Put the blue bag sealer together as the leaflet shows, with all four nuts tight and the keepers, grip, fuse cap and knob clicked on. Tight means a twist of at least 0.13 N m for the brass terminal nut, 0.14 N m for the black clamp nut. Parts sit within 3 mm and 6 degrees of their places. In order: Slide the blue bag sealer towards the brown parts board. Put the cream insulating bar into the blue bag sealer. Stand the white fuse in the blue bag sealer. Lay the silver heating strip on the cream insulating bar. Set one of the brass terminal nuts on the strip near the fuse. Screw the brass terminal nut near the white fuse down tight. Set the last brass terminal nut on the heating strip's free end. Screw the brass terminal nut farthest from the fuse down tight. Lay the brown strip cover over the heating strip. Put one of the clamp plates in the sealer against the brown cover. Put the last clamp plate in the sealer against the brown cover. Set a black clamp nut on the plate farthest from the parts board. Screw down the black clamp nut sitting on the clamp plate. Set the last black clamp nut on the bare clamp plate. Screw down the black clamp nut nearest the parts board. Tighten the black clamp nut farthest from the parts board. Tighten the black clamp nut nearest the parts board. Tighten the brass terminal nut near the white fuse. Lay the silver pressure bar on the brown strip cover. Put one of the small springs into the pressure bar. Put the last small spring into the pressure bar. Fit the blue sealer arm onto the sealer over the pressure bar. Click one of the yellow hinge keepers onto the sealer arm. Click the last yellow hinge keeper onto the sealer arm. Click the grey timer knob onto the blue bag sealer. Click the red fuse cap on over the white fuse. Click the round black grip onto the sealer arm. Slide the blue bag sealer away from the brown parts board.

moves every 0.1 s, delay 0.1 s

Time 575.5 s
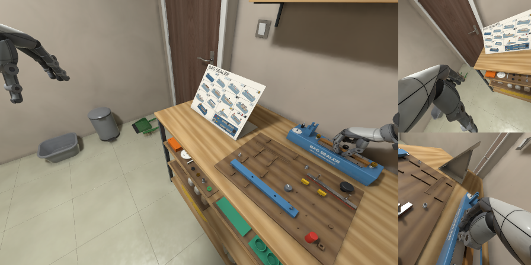C540 R647623368498600503453497588009t516536633i525558634m506564635r489546560e651553262 L404539342500600500495500400104t509510633i525388635m506387635r489387631e351516248

R502499500t502529487i498491496
Rt501529487i498493497
Rt500522491i498494497m504485492
Rt500507498i499498499m503495498
Rt500499500i500499500m501501500
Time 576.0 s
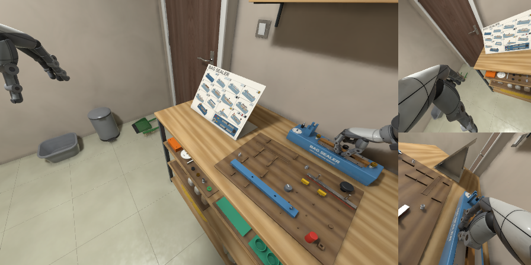C540 R647623368497600503456496590006t516537633i525557633m501563635r488547560e651553261 L403539342500600500495500400104t509510633i525388635m506387635r489387631e351516248

Ri500499500
R502499500500496499500t500500499i500500499m499501500
R502499500500483499500
R502499500500470499500t500498500i500503500m499503500
R501499500500461500500t499495501i500508501m501506500r500498503e487522538
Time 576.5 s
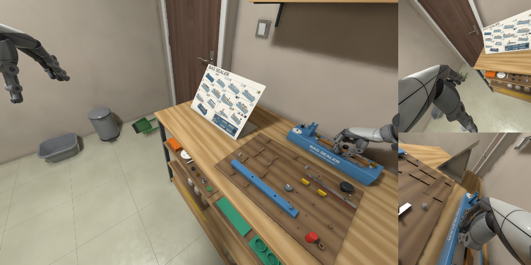C540 R647623368498600503448497585011t516534633i526559633m501565635r488547560e650554263 L404539342500600500495500400104t509510633i525388635m506387635r489387631e351516248

R500499500500460501500t499495501i500511501m503505500r500499505 Le499502503
R499498500500473501500t499497501i500511501r501499506
Rt500500501i500505501m503501500r501499506
Ri500500501m503501500r500499505
Rr500498504
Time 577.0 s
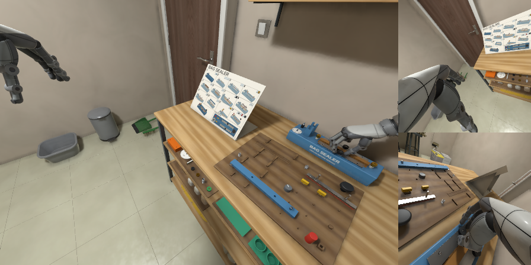C541 R647623368496600502413496550026t515529634i526572635m504571635r489545567e645562276 L403540342500600500495500400104t509510633i525388635m506387635r489387631e351516247

Rm501500500
hold
Rt501504500i500496500m500497500r500500501
Rt501505500i500494500m500495500
Rt501505500i500494500m500495500
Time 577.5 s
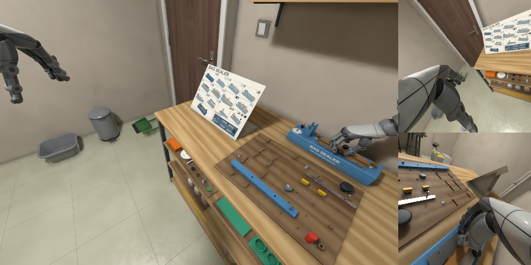C540 R647623368496600501413496550021t515532634i526569636m507570635r489543571e645562277 L403540342500600500495500400104t509510633i525388635m506387635r489387631e351516247

Rt500499500i500494500m500495500
Rt500499500i500494500m500495500
Ri500494500m500499500
Ri500493500m500501500
Rt501509498i499496498m500496498r500500499
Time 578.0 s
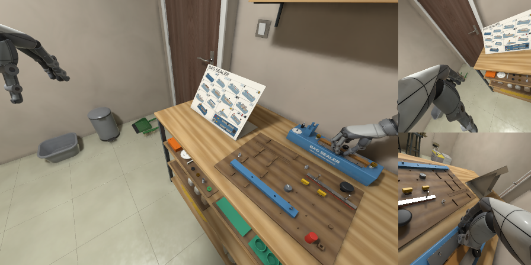C540 R647623368496600501413496550015t515531635i526561636m507564636r489543572e645562277 L403540342500600500495500400104t509510633i525388635m506387635r489387631e351516248

Rt502523493i497491496m500489496r500500497
Rt503524492i497491495m499489495
R500499499500503500500t502524491i497488495m499488495r500500497
R500499499500510500500t502525490i497487494m499487494r500500497
R500499499500516500500t502525491r500500497
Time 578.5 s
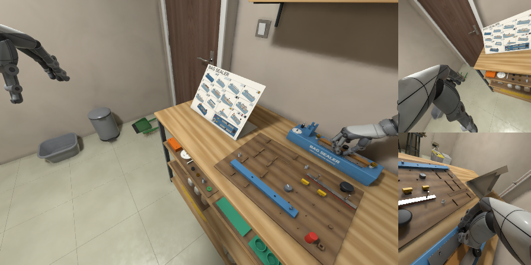C540 R647623368496600501415496552010t516535634i526559636m506564635r489543568e646562275 L403540342500600500495500400104t509510633i525388635m506387635r489387631e351516248

R500499499500521500500t502524491r500500497e508488478
R499498498501523500500t502527489i496486494m499486493r500501497 Le499504504
R499498498501524500500t503531487i495484493m499485492r500501497
R499499499500523500500t503534485i495483492m500483491r500501497e506486483
R500498500500521500500t503533485m500482491r500501498
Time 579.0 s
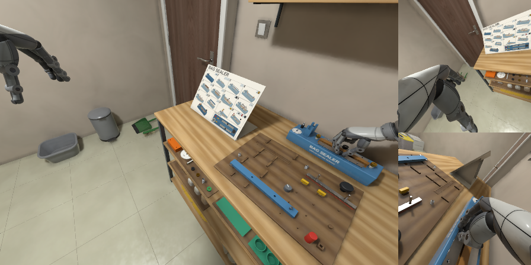C540 R647623368497600502441497581009t516536634i525558635m505564635r489544563e650555264 L403539342500600500495500400104t509510633i525388635m506387635r489387631e351516248

R501498500501516500500t503532485i497485493m499481490r500501498
Rt503532485i497487494r500502499
Rt502531486m500480490
Rt502531486i496490495
Rt502531486m503480489
